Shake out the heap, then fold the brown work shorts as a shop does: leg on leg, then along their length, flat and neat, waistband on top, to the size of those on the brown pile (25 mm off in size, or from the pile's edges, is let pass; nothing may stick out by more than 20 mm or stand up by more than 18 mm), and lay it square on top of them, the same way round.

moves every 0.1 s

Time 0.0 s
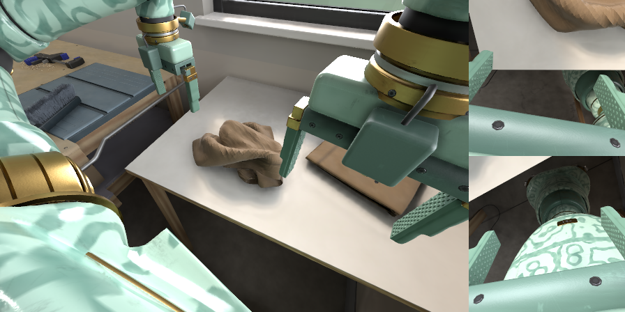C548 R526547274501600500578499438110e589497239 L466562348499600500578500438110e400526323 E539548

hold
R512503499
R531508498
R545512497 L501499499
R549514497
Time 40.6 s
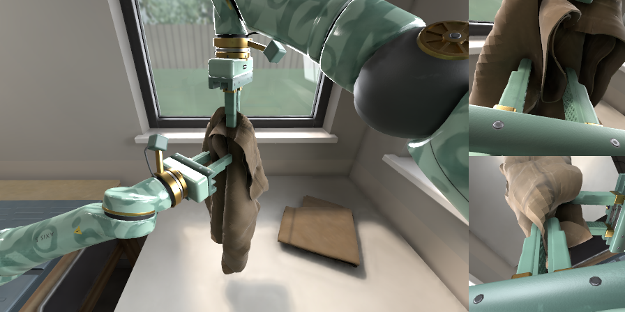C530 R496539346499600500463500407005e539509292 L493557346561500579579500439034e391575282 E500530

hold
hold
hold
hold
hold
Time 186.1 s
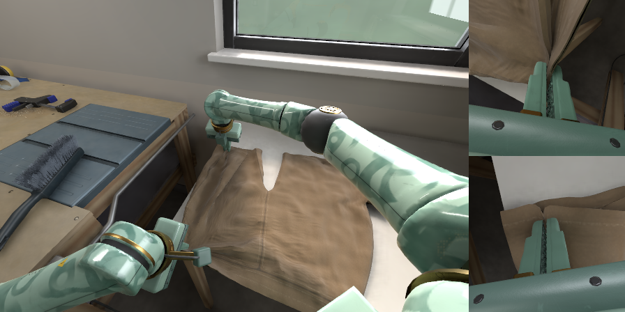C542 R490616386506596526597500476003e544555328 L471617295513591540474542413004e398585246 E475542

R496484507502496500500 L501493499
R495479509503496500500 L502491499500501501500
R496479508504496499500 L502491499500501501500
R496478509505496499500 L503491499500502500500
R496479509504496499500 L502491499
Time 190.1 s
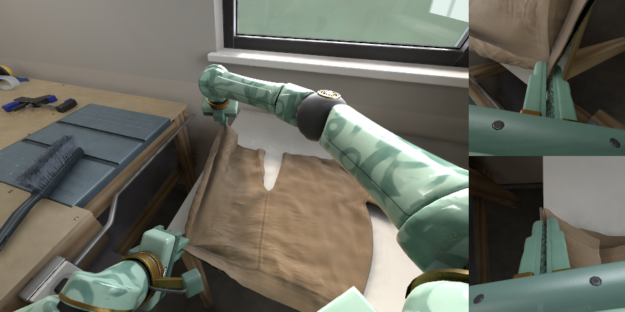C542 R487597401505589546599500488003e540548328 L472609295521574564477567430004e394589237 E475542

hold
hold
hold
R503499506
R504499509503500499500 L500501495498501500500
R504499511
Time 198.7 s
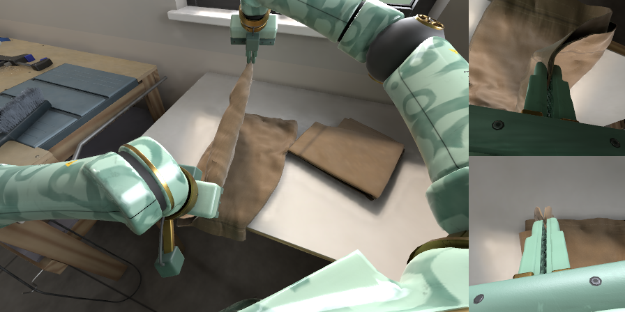C549 R510561397503588547600500493003e564530327 L485590295515591538403507521003e405555271 E478549

hold
hold
hold
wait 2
R507506497500502503500 L502502499500508503500
R514513496499503505500 L505504498500515506500
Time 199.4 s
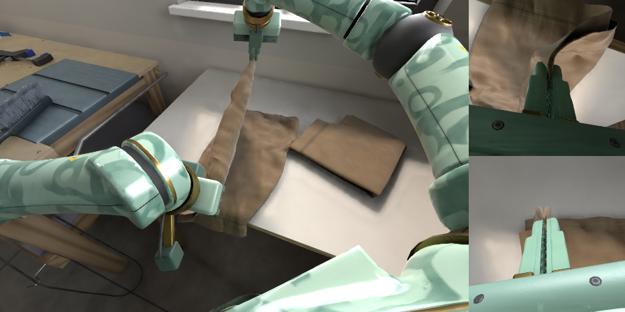C550 R513563397502588547600503491003e567530327 L486590295515592537404504529003e406556272 E478550

R519516496498503506500 L507505498500518508500
R519516496498504507500 L506505498500518508500
R518516495498504507500 L505505498500519508500
R518516495499504507500 L505505497500519508500
R518515495499504506500 L506505497500519507500e508509501
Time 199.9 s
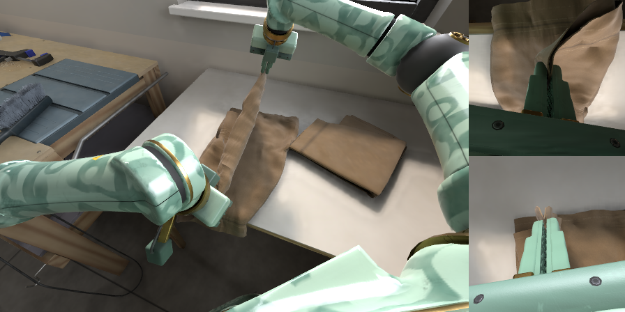C550 R522572395494590544598514484002e579536325 L488593294514593533420491559003e409558273 E478550

R518515495498504506500 L506505498500518507500
R517516495498504507500 L505505498500518508500
R518516496498504507500 L505505498500518508500
R519516496499504506500 L506506498500519508500
R518515495499503506500 L505506498500519507500
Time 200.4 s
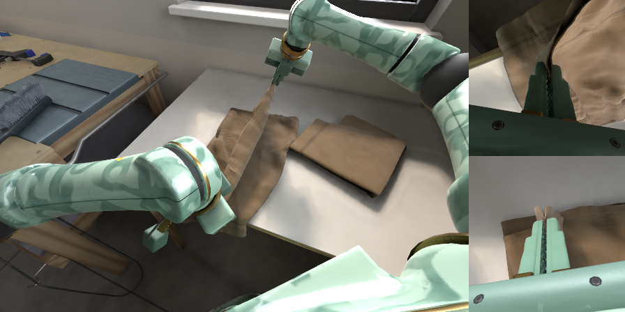C550 R531580392487590542594525477003e590541320 L491596293512595529446482582003e413561274 E478550

R516515496499502507500 L504505498500518506500
R515514496499500507500 L504505498501516506500e506509499
R515513497500499506500 L504505499501516506500
R515513497500499506500 L504505499500516505500
R514514497500499506500 L504505499500516505500
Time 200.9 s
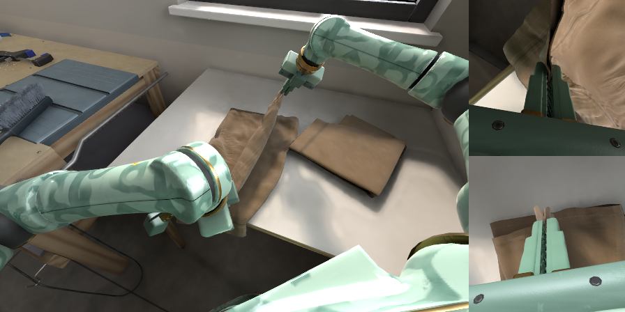C550 R539588391476588541591535477002e599545314 L494599293511596527474477594003e416565274 E478550

R514514497499499506500 L504506498500516505500
R515514497499499506500 L504506498501516505500
R515513497500499507500 L504505499501516505500
R515513496500499507500 L504505499500516505500
R515514496500499506500 L504505499500516505500e506509499
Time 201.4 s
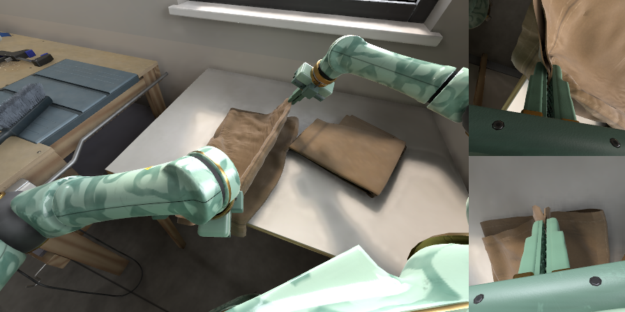C550 R546596389465585539586545478002e606547308 L496602292510596525505475597003e419568273 E478550

R515514497500499506500 L504505499500516505500e506510498
R513513497500499506500 L503505499501515505500
R509507498500500504500 L502503499500509503500
L501501499500503501500
hold
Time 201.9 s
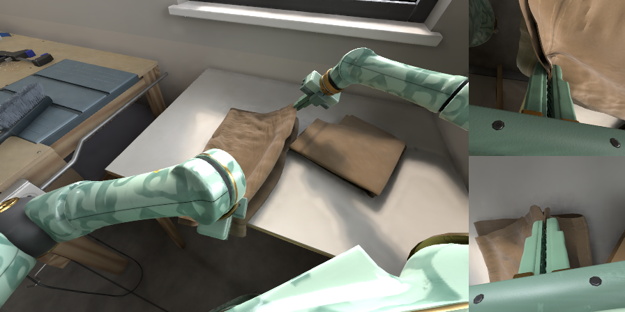C550 R551600389459583539583551478002e610549305 L497604292510597524522474594003e421571273 E478550

hold
hold
hold
hold
R500499500
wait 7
R505508498500499503500 L502505499502503501500
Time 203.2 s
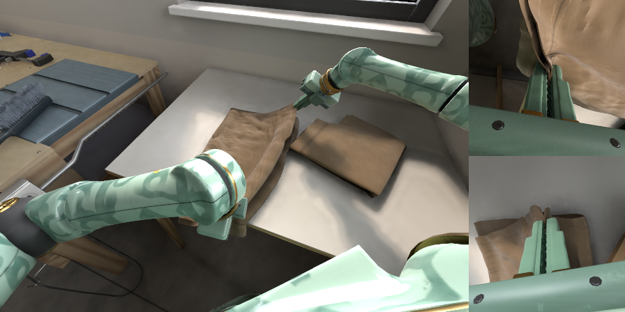C550 R551600389459583538583551479002e610549305 L497604292510597524522474594003e421571273 E478550

R509516497500499506500 L504510498503506501500
R512520496500499508500 L506512498504508501500
R512519496500499508500 L505512499504507501500
R511516497501500507500 L504513499505504500500
R508512498501500505500 L504512499504502499500
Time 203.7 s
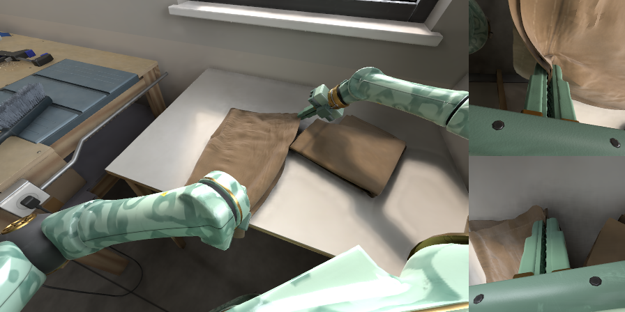C550 R557610387448577538576562480002e613551301 L500611292512594531531467589003e423579269 E478550

R505507499 L502507499503501499500
hold
L500500499
hold
hold
hold
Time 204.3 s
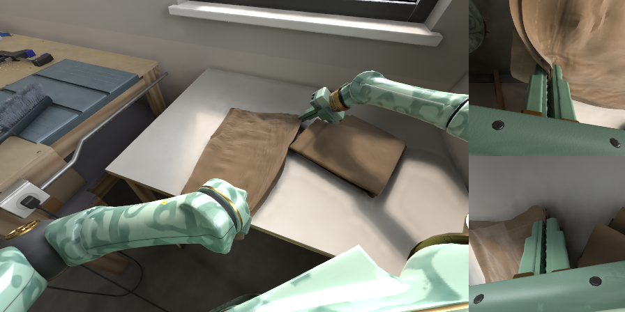C550 R557611387447576538576562480002e613552301 L500612292513594532531465588003e423581268 E478550

hold
hold
Le497490506
Le492472515
Le490457520
L499499500499500500500e492452520
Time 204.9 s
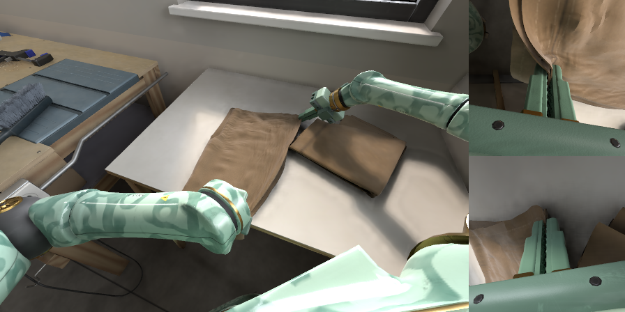C550 R557611387447576538576562480002e613552300 L500612292512594533532465588003e421571273 E478550

Le496450518
Le500450515
L499499500e504447513
L499499500499500500500e507448510
Le511449507
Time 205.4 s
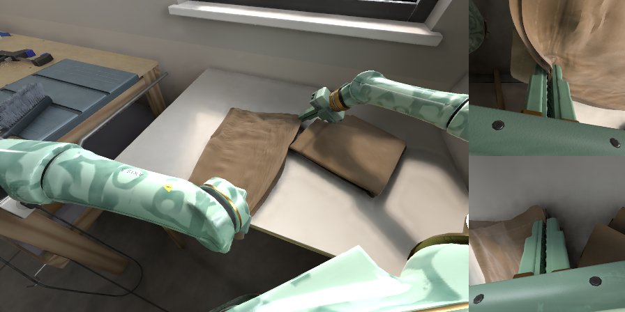C550 R557611387447576538576562480002e613552300 L500612292512594532532465588003e421545280 E478550

Le515450504
Le520449501
R498500499 L500500498500499500500e520459499
R495501496 L503500496499499500500e513480500
R494501495501501501500 L504500495e506497501
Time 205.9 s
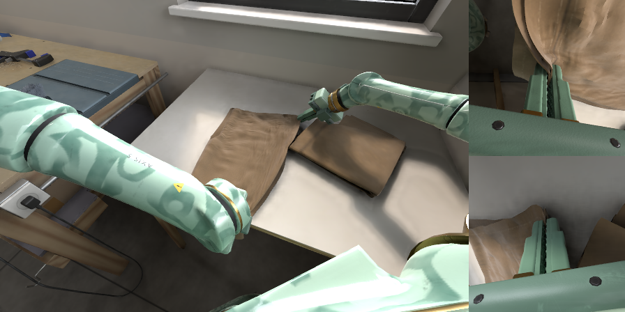C550 R556611386447576538575562480002e613551300 L501612291512594532531466589003e430523281 E478550

R496501497 Le504500500
hold
hold
hold
hold
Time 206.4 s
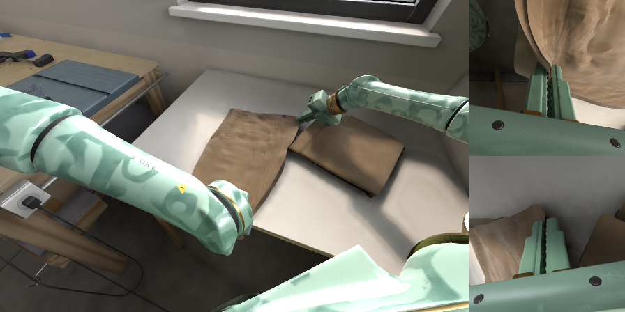C550 R555613386447575539575563480002e613552300 L501613291512594531531466589003e431525281 E478550

hold
R499499500
L499500500
hold
R500499500
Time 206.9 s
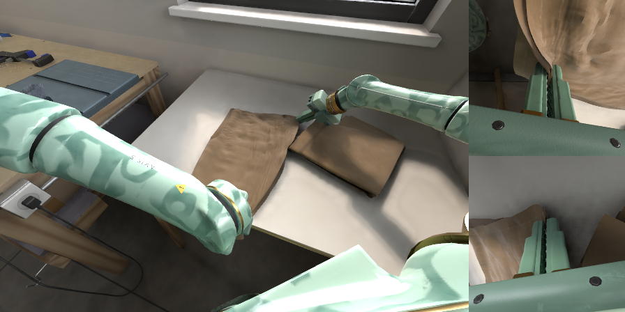C550 R555613386447575539575563480002e613553300 L501613291512594531531466589003e430525281 E478550

hold
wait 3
R500499499500499500510 L500499500501500500510
R500499499500499499515 L500499500501500500519
hold
R501497499 L500497499500501500500
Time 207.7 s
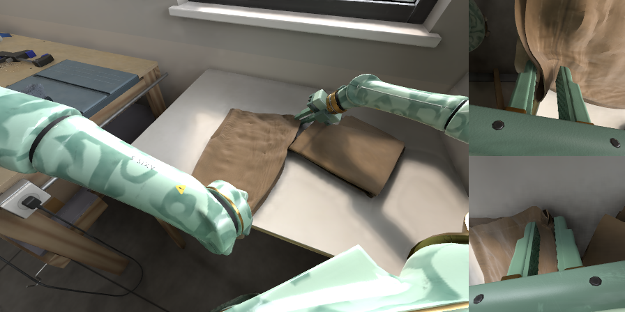C550 R555613386447576538576563481017e613552300 L501613291512594532531466589022e431525281 E478550

R507489496499500499500 L500489497499501500500
R512480492499500498504 L499480495498500500504
R515476490 L498476493498500501500
R514478489499500498500 L498476494498499501500
R510480487499500496500 L494480499498493499500
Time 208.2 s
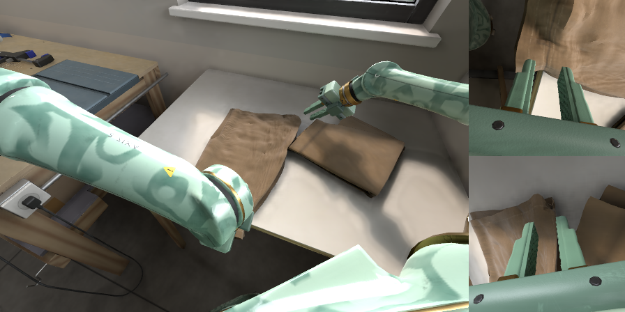C550 R562603382450578537578560479021e617547296 L500603289511595529531468590026e429517279 E478550

R506483485499500494504 L490483504498486496500
R503484483498500494500 L488485507498483494500
R502484482498500494500 L488486507498483494503
R503484483498499494500 L488486507498483495500
R503485483498499494504 L488486507498483495500
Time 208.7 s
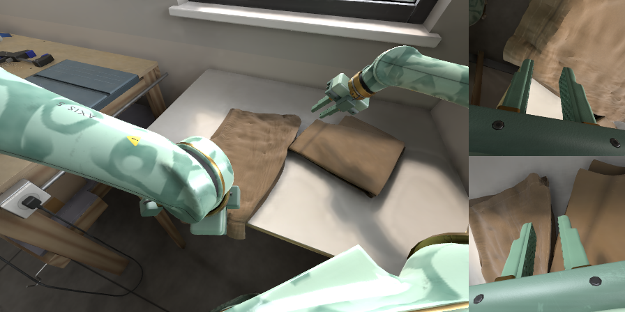C550 R564595373459584535584550479030e622542291 L494595293511595529499471596029e422511276 E478550

R503485482498500495500 L488486507499483495500
R503485482498500494500 L488486507499483495500
R503484482498500494500 L488485507498483495500
R502484483498500494504 L488486507498483494503
R503485482498500494500 L488486507498483494500
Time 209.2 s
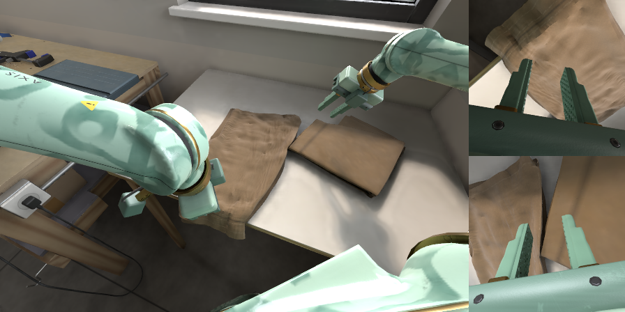C550 R565587364468589532589540477033e624538287 L487588297512595529467476591032e415506271 E478550

R503484482498500494500 L488486507498483495500
R503484482498500495500 L488485507498482495500
R503485482498499494504e502500496 L488486506499482495503
R503485482498499494500 L488486507499483495500
R502484483498500494500 L488486507498483495500
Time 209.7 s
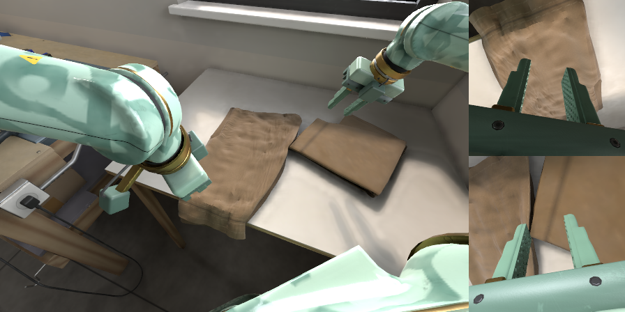C550 R567578354478593530593530476037e626536283 L481580301511595529438484577035e410501265 E478550

R503483483498500494500 L488485507498483495500
R503485483498500495500 L489487506498484495500
R502491489498500497500 L493491504499490497500
R500497496499500499503
R500500500
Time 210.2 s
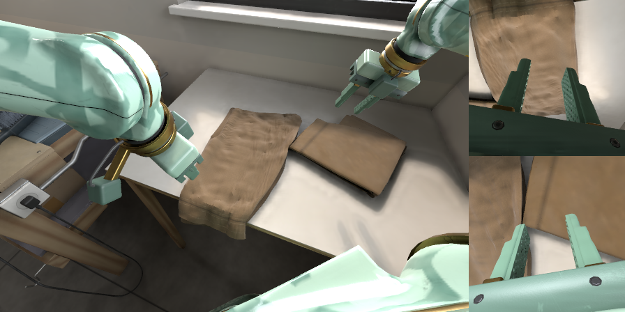C550 R568573349484595528594524476040e626535282 L478575303511595529424489565035e407498262 E478550

hold
hold
hold
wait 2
R500496499e500497500 L500496499e498501501
R500489499e500490500 L500490499e495501501
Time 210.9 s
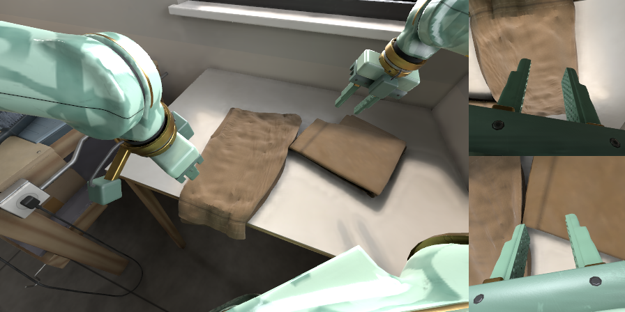C550 R568573349484595527594523476040e626535282 L477575303511595529425489565035e406498262 E478550

R500481499e500483500 L500483499501500500500e495497501
R500477498e500479500 L500477499e496492499
R500472499e499478500 L500472499e497488497
R500471499e499479502 L500471499e497486497
R500473500e499480501 L500474500e499485497
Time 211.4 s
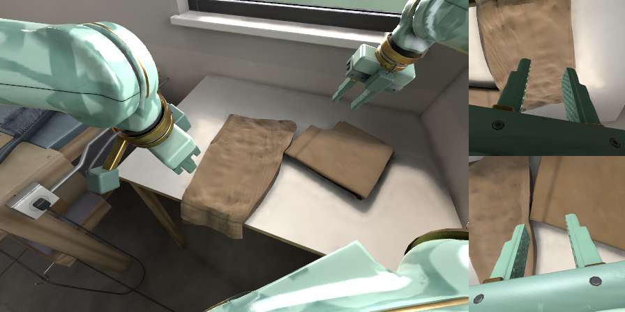C550 R567571352483595528594524476040e625536286 L476574306511595529425489565035e403505265 E478550

R500477500e499481501 L500477500e499486498
R500479500e499482501 L500479500e499486498
R500480500e499482501 L500480499e500486498
R500480500e499483500 L500481500e500486499
R500480499e499484500 L500480500e500487499
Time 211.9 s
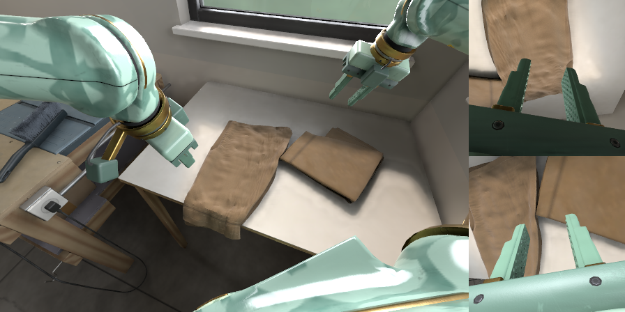C550 R566571356483595528594524476040e623537289 L475573309511595529425489565035e401508266 E478550

R500482499e499485501 L500482500e500488499
R500483500e499485501 L500483499e499488499
R500482500e499484501 L500482500e499488499
R500482500e499484501 L500481500e499488499
R499482500e499484501 L499482500e499489500
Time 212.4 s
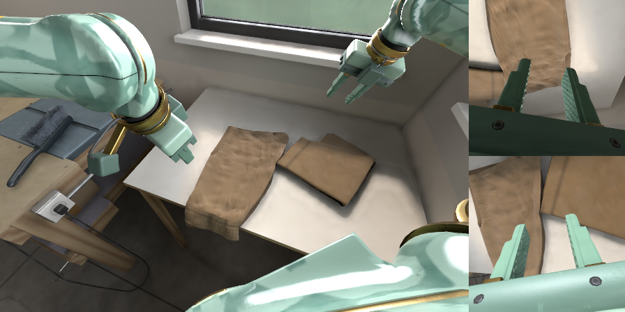C550 R565571358483595528594524476040e622539291 L474574312511595529425489565035e400511268 E478550

R499485500e499482500 L499486500e499491501
R499492500500500499500e500487500 L500492500e498497501
Re500496500 Le500503502
hold
hold
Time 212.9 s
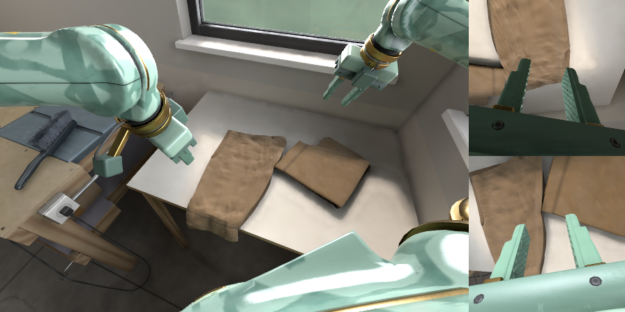C550 R564574359484595528594523476040e621540292 L474576313511595529425489565035e399516269 E478550

hold
hold
R492503497503493497500 L496504500501493496503
R483508495505486494500 L491508500501486492500
R478511494506483492500 L489510500502483490500
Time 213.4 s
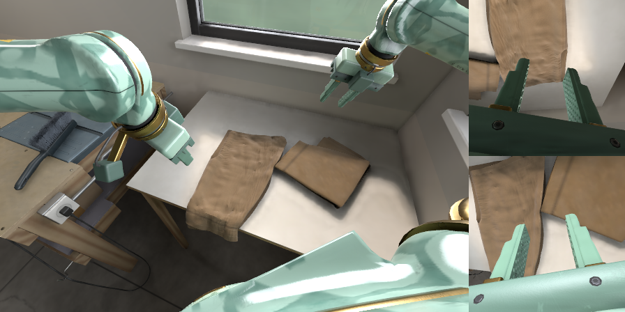C550 R561575358485594530597520486040e620541293 L472578313513594531418492557038e396518268 E478550

R477511494507483492503 L489510500503483490500
R479511494507483492500 L490510500503483491500
R479511493507484493503 L490510500502482491503
R479510494507484493500 L490510501502482491500
R478511494506483492500 L490510501502483490500
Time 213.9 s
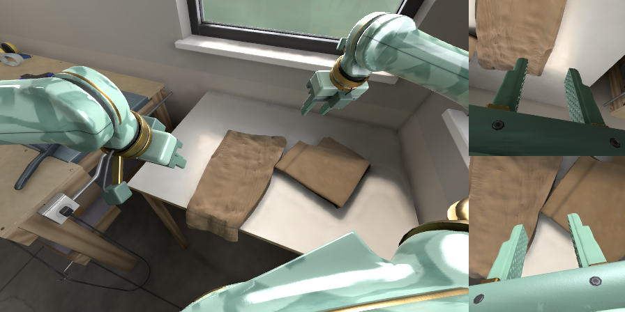C550 R550581355488592538598506517045e617546298 L466583314517590540404506528041e389523264 E478550

R478511494506483492500 L490510500502483490500
R478510494507484492500 L489510501503483491503
R478510494507484492500 L489509501503483491500
R478511493506483492503 L489509501502483491500
R478511494506483493500 L489510500502483491500
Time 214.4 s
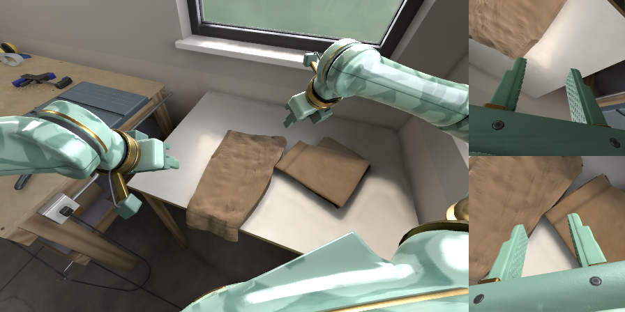C550 R538587352489589545588488545046e611554303 L461589314518585549403522498044e384530259 E478550

R478511494507484492503 L489510501503483491503
R478510494507484492500 L489510500503482490500
R478510494506483492500 L488509501502482490500
R478510493506483493500 L488509501502483491500
R478511493507483493503 L489510501503483491503
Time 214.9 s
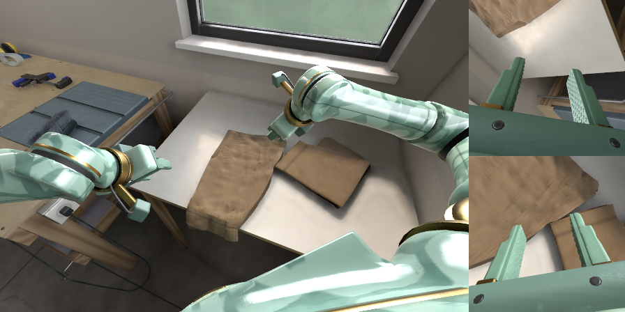C550 R527593349487584552568470567049e604562307 L455594315516581557413539469047e379537255 E478550

R478511493507484492500 L489510500503483491500
R478511494507484492500 L488510500502483491500
R477511494506484492500 L488510500502483491500
R477511493506483492500 L488510501502483491503
R478510493506483493500 L488509501503482491500
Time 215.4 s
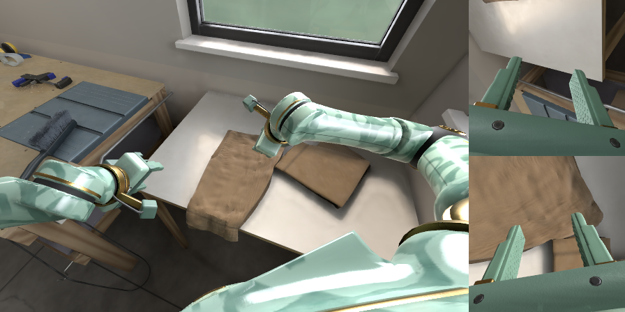C550 R515599346482580557541453578052e596570310 L448600315509576564434553446053e377546250 E478550

R478510493507483493503 L488509500503482491500
R477511493507483492500 L489510500503483491500
R477511493507484492500 L488510500502483491500
R477511493506484493500 L487510501502483491500
R478511493506483493500 L488510500503483490504
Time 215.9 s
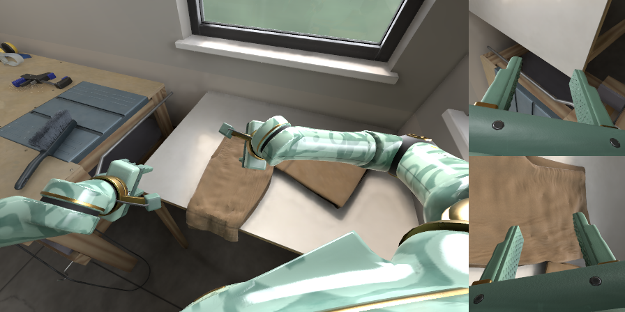C550 R503605342475576560509440579055e588577311 L442605316500573568464564432053e376554247 E478550

R478510493507483492500 L488510500503483490500
R478510493507484492504 L488510500502483491500
R477511493507484492500 L487510500502482491500
R477511493506483493500 L488510499502483491503
R477510493506483493500 L488510500503483491500
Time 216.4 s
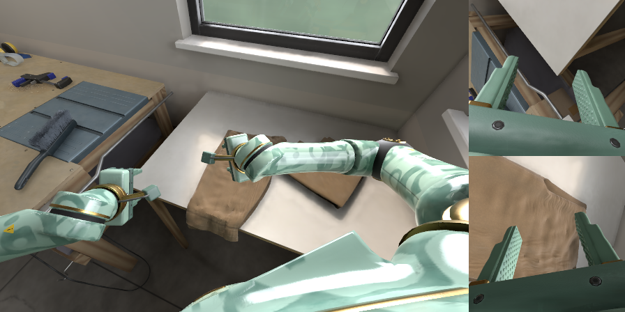C550 R491611339467572561477431569059e581580312 L436611316491571570498570429060e376561243 E478550

R479510493506484493500 L488510499503484492500
R487506495504490495500 L493506499502490495500
L497502500500496498500
hold
L501499500
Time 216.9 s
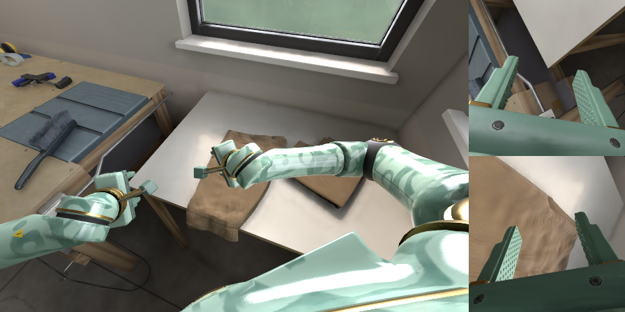C550 R485613337463571560462430560059e577581313 L432614316485571569515571431060e377565242 E478550

hold
hold
hold
L501500499e500497502
hold
hold
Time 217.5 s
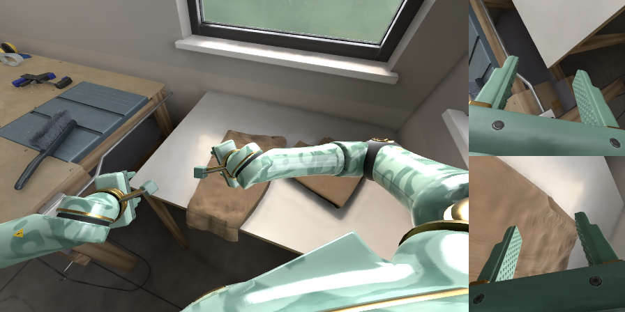C550 R485613337463571560462430560059e578581313 L432614316486571569515571431060e377564242 E478550

hold
hold
B499503495
B497509486
R499500499 B494516475
B492522465
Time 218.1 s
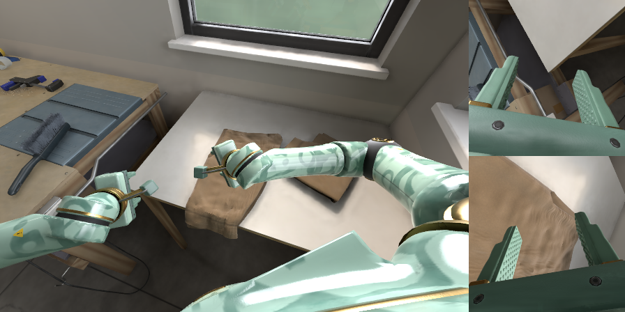C550 R485613337463571560462430560059e577581315 L432614316485571569515571431060e377564241 E478550

B490528456
B489534448
B488538440
B487542435
B486545430
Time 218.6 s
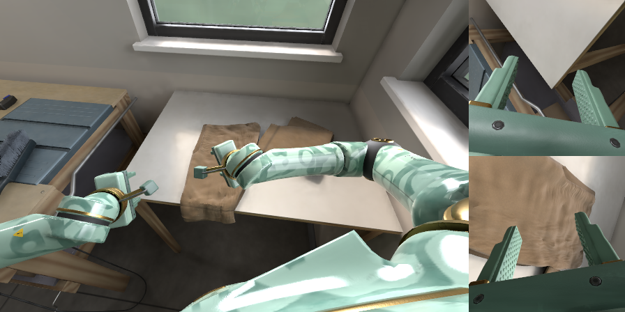C550 R485613337463571560462430560059e577581317 L432614316485571569515571431060e378564241 E478550

B485547427
B485547426
B485547427
B486546428
B486544432
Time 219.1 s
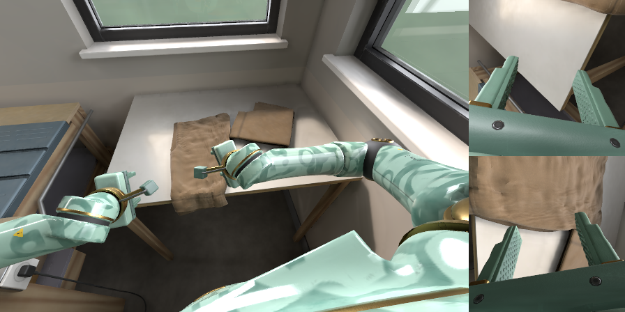C550 R485613337463571560462430560059e577581317 L432614316486571569515571431060e378564241 E478550

B487541437
B488537442
B490532450
B491526459
B493520468
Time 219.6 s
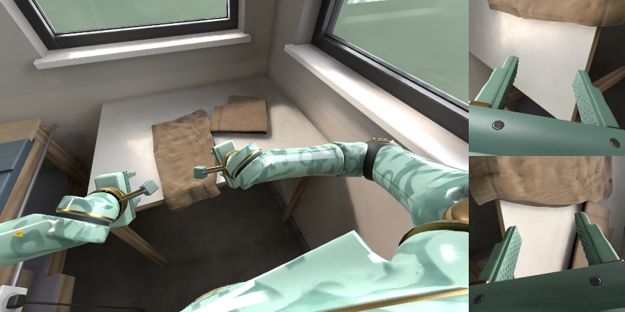C550 R485613337463571560462430560059e577581315 L433614316486571569515571431060e378564242 E478550

B495513478
B497507489
hold
hold
hold
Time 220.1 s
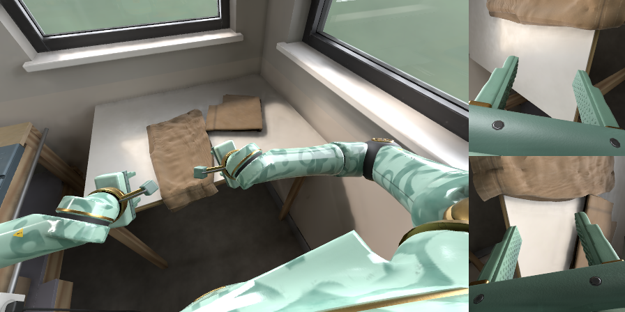C550 R485613337463571560462430560059e577581313 L432614316486571569515571431060e377564242 E478550

E510501
E534501
E562501
E580500
E577500
